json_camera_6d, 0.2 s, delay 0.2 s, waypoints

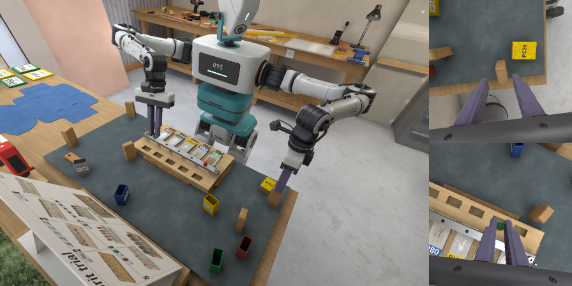R -231 -38 789, -15 88 45, -96 -25 16, 15. L 222 135 682, -9 76 64, 51 -52 69, 46. Base. Camera 1512, 8 -75 -65
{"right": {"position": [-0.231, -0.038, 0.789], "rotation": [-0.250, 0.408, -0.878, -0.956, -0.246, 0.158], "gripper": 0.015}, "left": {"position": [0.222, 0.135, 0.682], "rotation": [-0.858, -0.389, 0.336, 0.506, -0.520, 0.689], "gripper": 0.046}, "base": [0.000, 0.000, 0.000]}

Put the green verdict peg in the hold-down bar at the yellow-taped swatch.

{"right": {"position": [-0.150, -0.009, 0.832], "rotation": [-0.114, 0.431, -0.895, -0.988, -0.146, 0.056], "gripper": 0.000}, "left": {"position": [0.223, 0.135, 0.682], "rotation": [-0.856, -0.391, 0.339, 0.509, -0.518, 0.688], "gripper": 0.046}, "base": [0.000, 0.000, -0.001]}
